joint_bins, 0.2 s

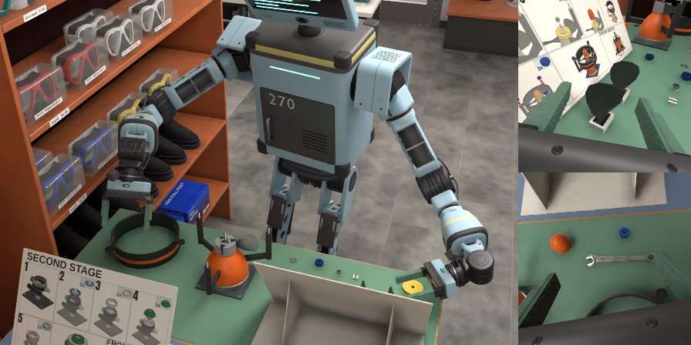R joints 72 31 -57 71 -124 63 10, 671 -217 195, 55 22 -81, 38 -93 0, 110. L joints 10 35 30 61 106 -89 74, 394 505 79, 62 -75 -23, -78 -60 -15, 76. Torso joints 513. Base. Camera 1617 802 1259, -71 -44 -56, -52 85 -1

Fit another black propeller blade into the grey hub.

128 128 128 128 128 128 128 255 130 126 126 125 127 129 126 176 128 128 128 128
